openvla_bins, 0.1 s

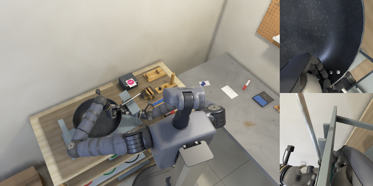R -135 117 1561, -76 12 -64, -59 -53 61, 0, tips 18 35 106, 19 54 108, 6 44 68, -10 41 60, -21 40 55. L -137 118 1559, 78 4 63, 47 -70 -54, 0, tips 18 -36 106, 19 -53 107, 6 -45 69, -10 -41 62, -21 -40 56. Base. Camera 1478, 2 -62 -78

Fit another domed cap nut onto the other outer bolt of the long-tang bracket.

128 128 128 128 128 128 0 128 129 127 128 128 128 128 128 128 128 128 128 128 128 128 128 128 127 96 127 104 11 128 128 128 128 128 128 128 128 128 128 128 128 128 128 128 128 128 128
